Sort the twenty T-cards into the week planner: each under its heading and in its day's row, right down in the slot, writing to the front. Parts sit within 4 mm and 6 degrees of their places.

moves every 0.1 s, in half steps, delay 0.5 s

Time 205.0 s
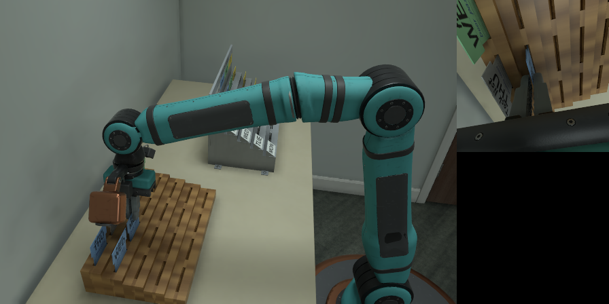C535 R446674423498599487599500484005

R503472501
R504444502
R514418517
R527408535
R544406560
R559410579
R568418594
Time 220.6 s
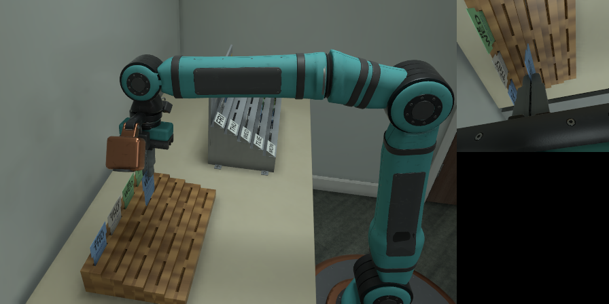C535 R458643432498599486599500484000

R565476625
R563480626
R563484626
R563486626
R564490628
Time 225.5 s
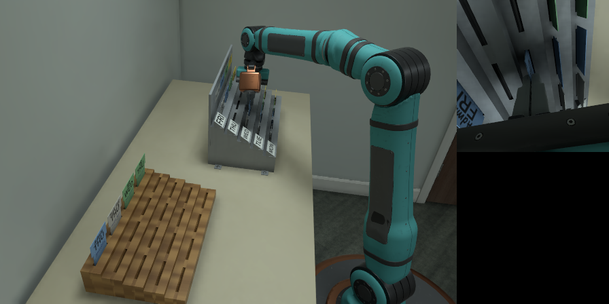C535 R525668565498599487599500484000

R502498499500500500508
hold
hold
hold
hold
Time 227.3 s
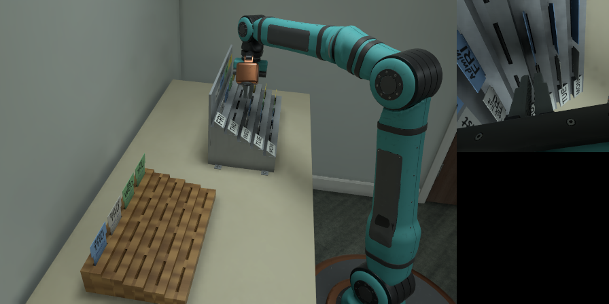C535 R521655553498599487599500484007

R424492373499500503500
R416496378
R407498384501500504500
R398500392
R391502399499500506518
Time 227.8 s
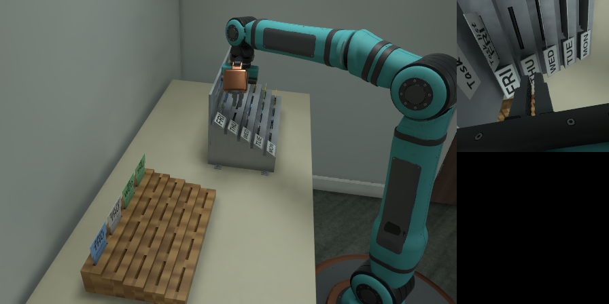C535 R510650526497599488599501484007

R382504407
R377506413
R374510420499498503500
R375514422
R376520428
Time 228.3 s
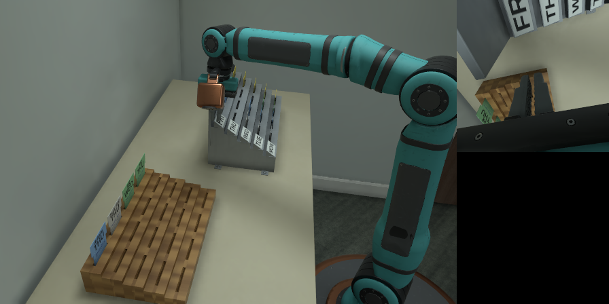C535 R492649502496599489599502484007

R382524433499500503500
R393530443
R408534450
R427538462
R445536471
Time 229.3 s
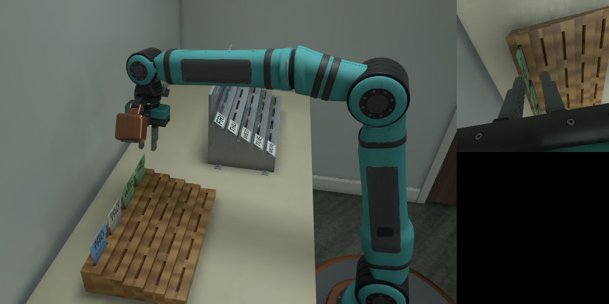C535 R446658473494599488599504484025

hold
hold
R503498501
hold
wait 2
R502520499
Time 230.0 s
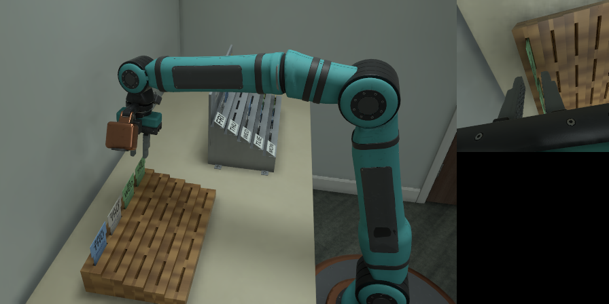C535 R442661471493599488599505484025

R500540500
R500552500
R500546500
R502528499
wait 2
R502496499500500500490
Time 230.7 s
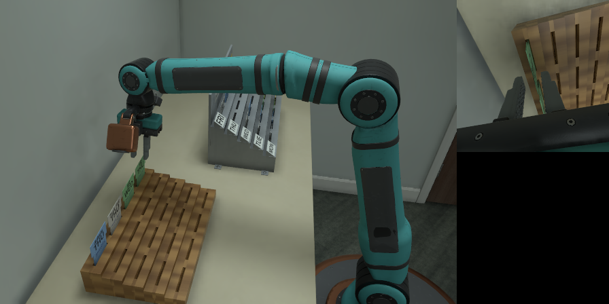C535 R442664471493599488599505484025

hold
hold
hold
R502498499500500500486
hold
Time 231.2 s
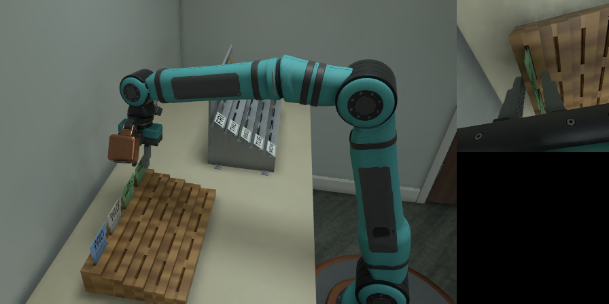C535 R442671471493599488599505484025

hold
hold
R501478497
R502458499
R508432502
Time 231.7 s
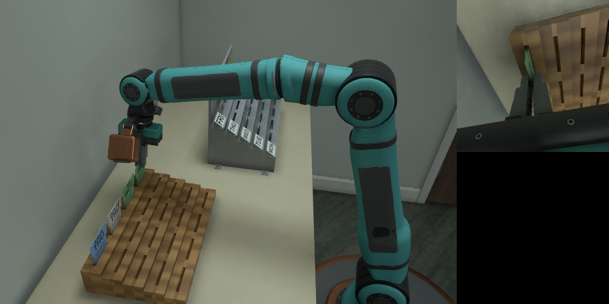C535 R442670472493599488599505484005

R522420507
R545412518
R569410529
R593412540
R605414548
R614424554
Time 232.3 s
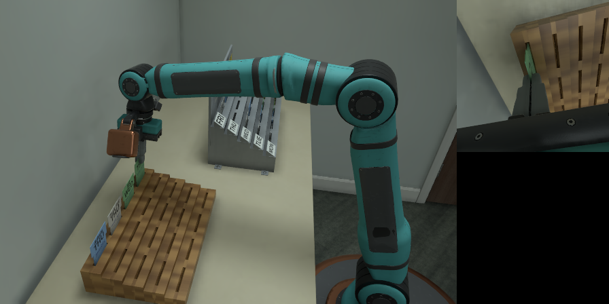C535 R442667471493599488599505484000

R618432559
R619442565501500497500
R621448572
R619456580
R616464587501500497500
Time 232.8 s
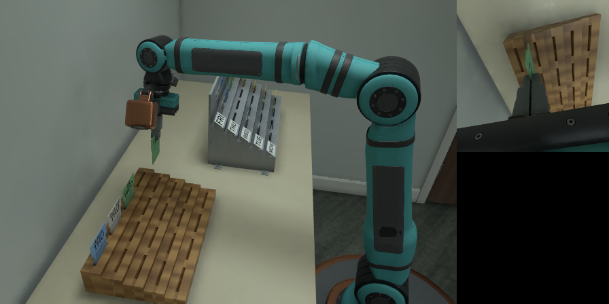C535 R453650477493599488599505484000

R608472596
R599480605
R590488616
R581492624501500497500
R569498632
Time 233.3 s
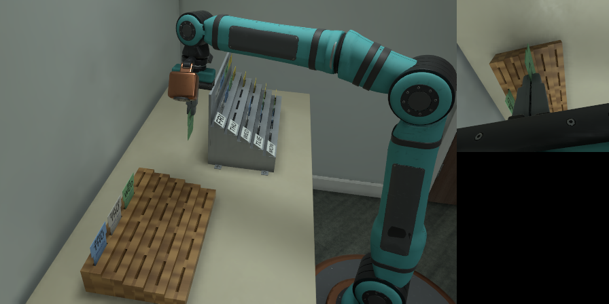C535 R480636492493599488599505484000

R560502635
R550508639501502497500
R544512641
R539516644
R536518643
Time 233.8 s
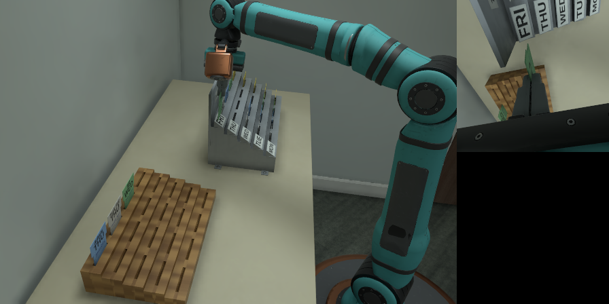C535 R500632513494599487599504485000

R534522643
R530526641502500499500
R526530638
R523534633
R520538623502500499500
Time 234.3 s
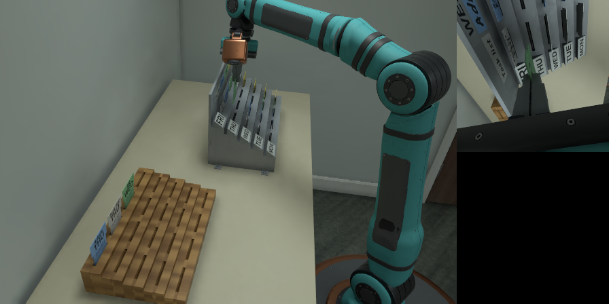C535 R510633542495599487599503484000

R516542609
R509544587
R504540564502500499500
R501526538
hold
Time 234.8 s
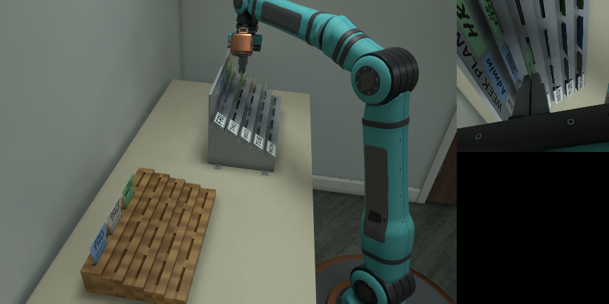C535 R516639571496599487599502484000

R502502503
hold
hold
hold
hold
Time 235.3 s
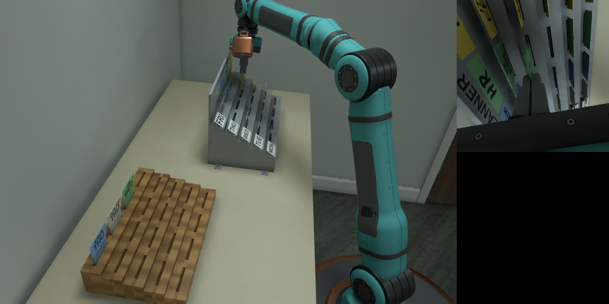C535 R518648589496599487599502484000

R502496496
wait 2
R502504496
R503512498
R503520498
R502524499
R502534499
R501544497
R501554497
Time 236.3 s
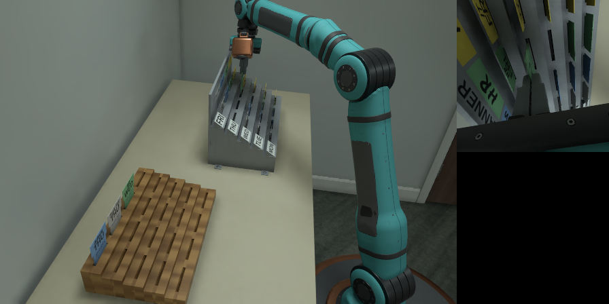C535 R518649589496599487599502484000

R501554497
R501544497
R501532497
hold
R501506497
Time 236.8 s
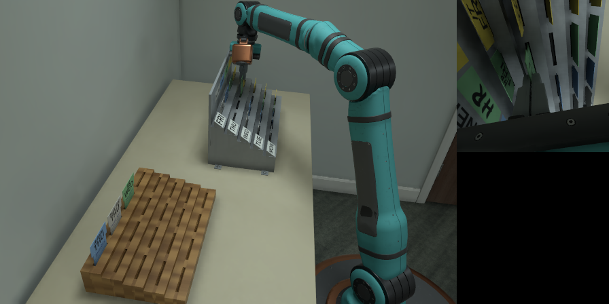C535 R518654589496599487599502484000

hold
hold
R502498499500500500510
R502498499500500500508
hold
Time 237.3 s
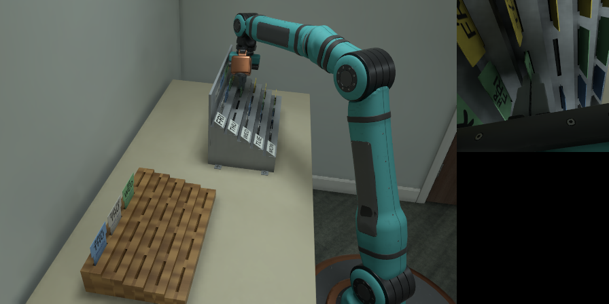C535 R518664589497599488599501484000

hold
hold
R502496496
hold
hold
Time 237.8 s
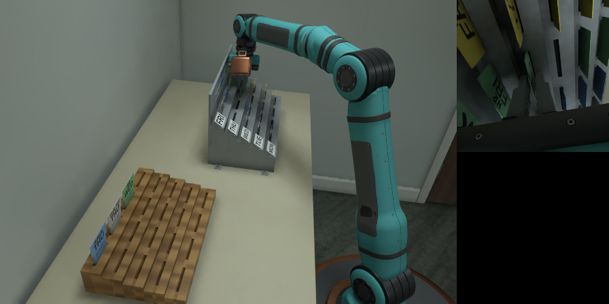C535 R518665589497599488599501484010

R502496499
hold
hold
hold
R502472499
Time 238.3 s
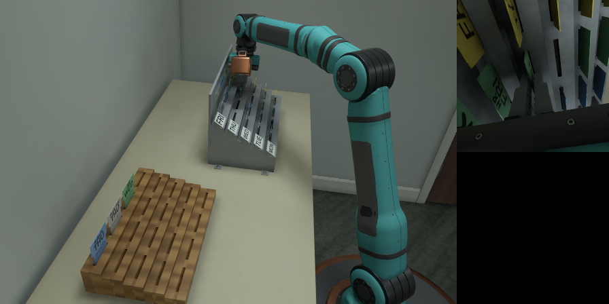C535 R518665589497599487599501484007

R502446496
R502420482
R501410461
R491406439
R484408420
R470414403
R462418391
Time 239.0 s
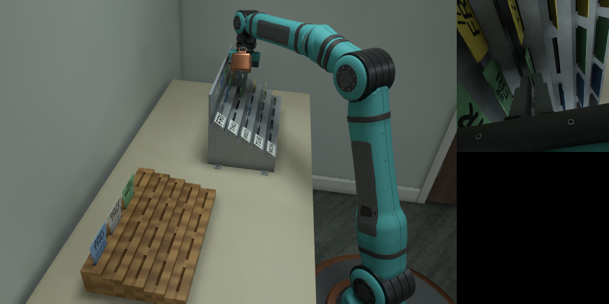C535 R518660589497599487599501484007

R456428381
R450436375499500503500
R443446372
R439456370
R435466371
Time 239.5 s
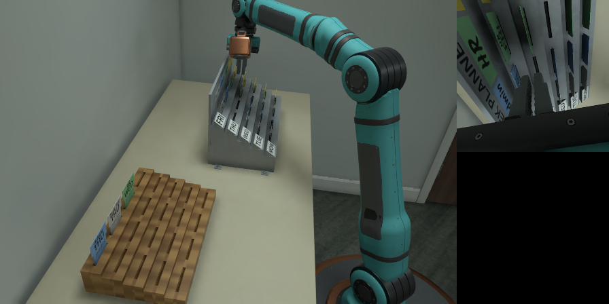C535 R515644578497599488599501484007

R432476370
R429486372499500503500
R426494372
R424502373
R424510373
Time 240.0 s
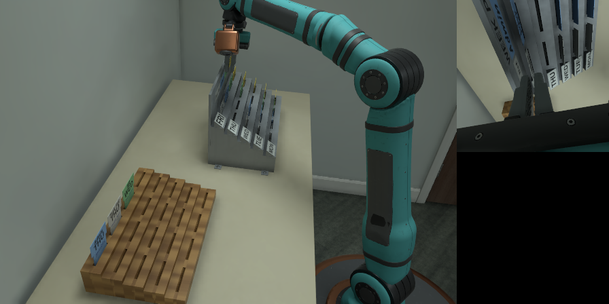C535 R503631550496599488599502484007

R422516374
R422522374499500503500
R424528376
R424532376
R425536377499500503500
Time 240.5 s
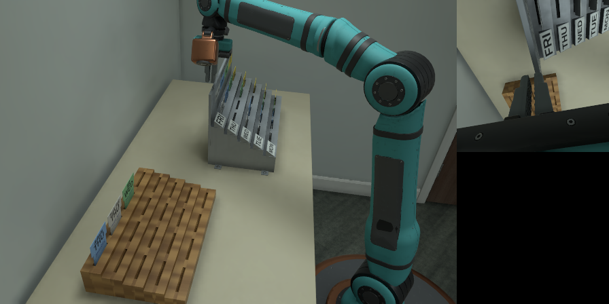C535 R488629524495599488599503484007

R423538378499500503518
R424542380
R424546380
R427550381
R427552381499498503500
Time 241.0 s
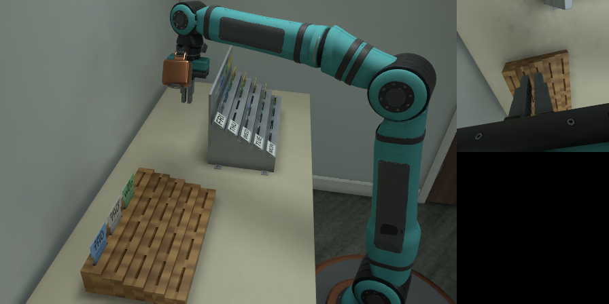C535 R472635499495599488599503484007

R429556384
R432558389
R436558398
R444556410
R455552427
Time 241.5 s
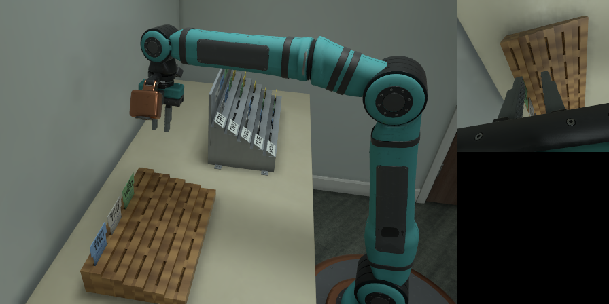C535 R456644475494599488599504484025

R466546444
R480530465
R491514482
hold
hold
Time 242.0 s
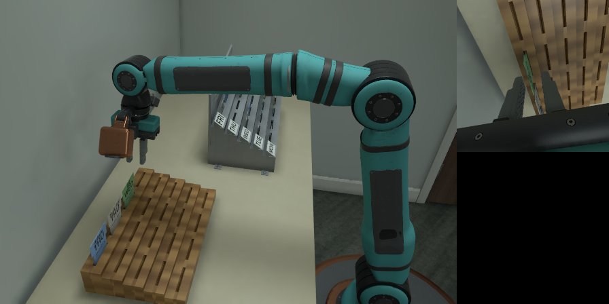C535 R443655455494599488599504484025

R503498501
hold
hold
hold
R501498502
hold
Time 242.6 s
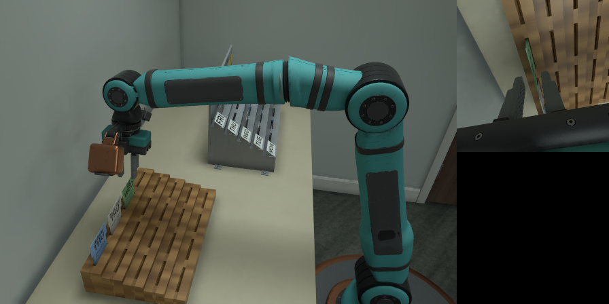C535 R439661448493599488599505484025

hold
R503498501
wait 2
R502518499
R502540499
R500552500
R500546500
R500528500
hold
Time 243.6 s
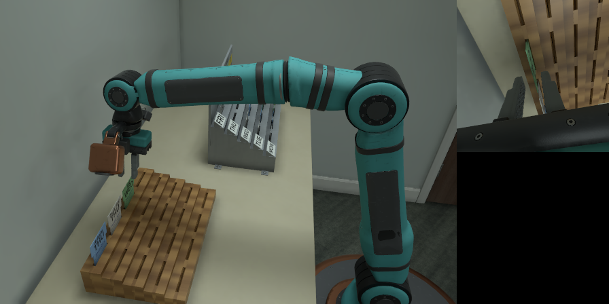C535 R439661448493599488599505484025

hold
R502500499500500500490
hold
R502498499
hold
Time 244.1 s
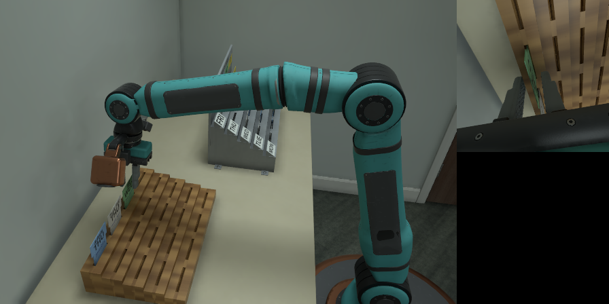C535 R438670448493599488599505484025

R502496499500500500486
hold
hold
hold
R502472499
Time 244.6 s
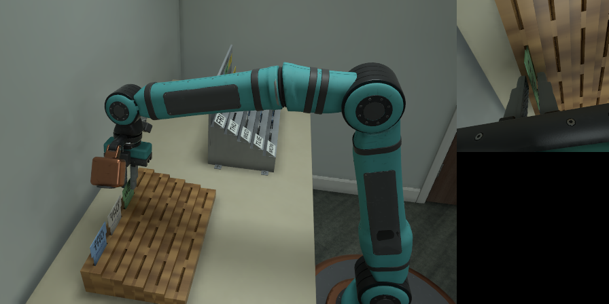C535 R438670448493599488599505484015

R506444501
R518418512
R536412529
R556414549
R574420566
R587428579
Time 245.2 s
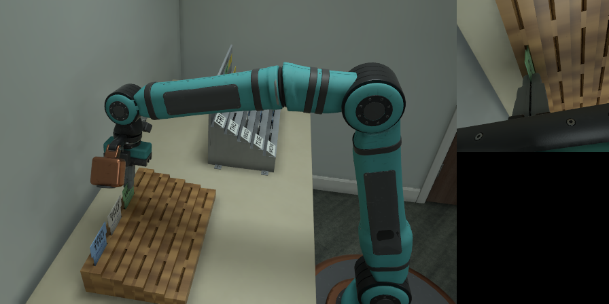C535 R438670448493599488599505484000

R597436587
R602444591
R605450594
R607458598501502497500
R606464600
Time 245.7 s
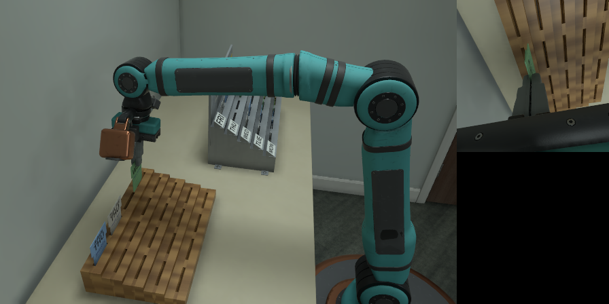C535 R444655453493599488599505484000

R604468601
R602470605501500497500
R599472607
R595474612
R590478616501500497500
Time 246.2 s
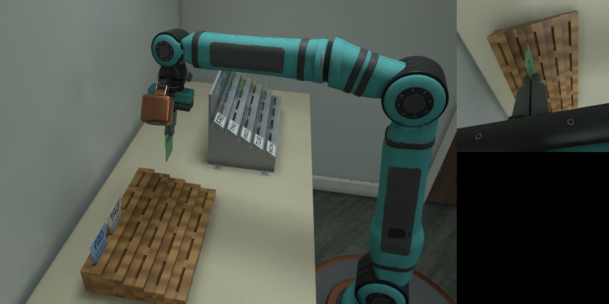C535 R466642473493599487599505484000

R586480621
R581482624502500496500
R574482628
R568486630
R563488633501500497500
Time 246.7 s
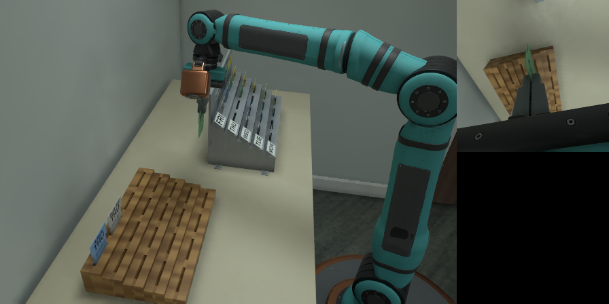C535 R485637493494599487599504484000

R560490635
R555494639501500497500
R553500640
R550504639
R550508639501500497500
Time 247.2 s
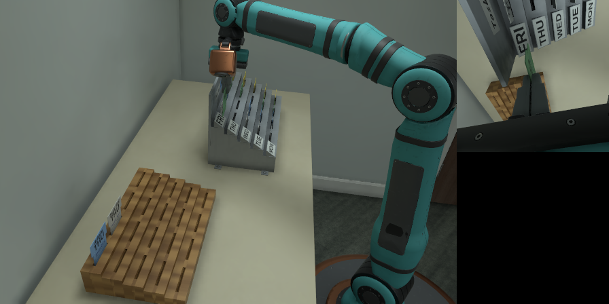C535 R503633521495599487599503484000

R550514639
R548524639
R546532632
R544542619
R541550602503502498500
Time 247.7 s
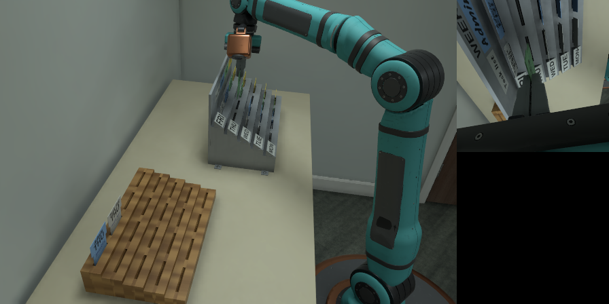C535 R514632549496599487599502484000

R533560579
R526566555502500499500
R517568527
R512564507
R505544497
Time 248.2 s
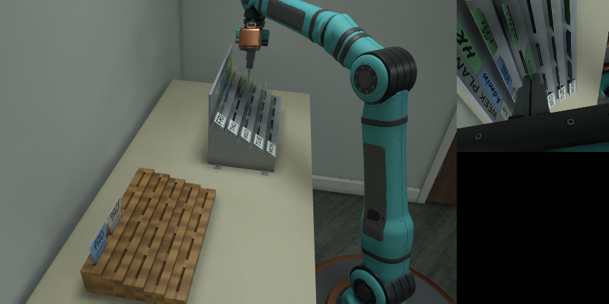C535 R523636574497599486599501484000

hold
hold
hold
hold
hold
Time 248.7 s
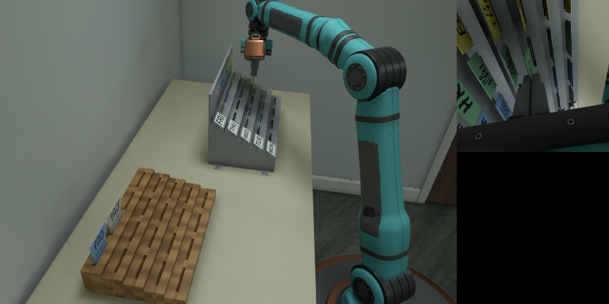C535 R528651588498599487599500484000

hold
R502496496
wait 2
R501506497
R501514497
R502522499
R502524499
R502534499
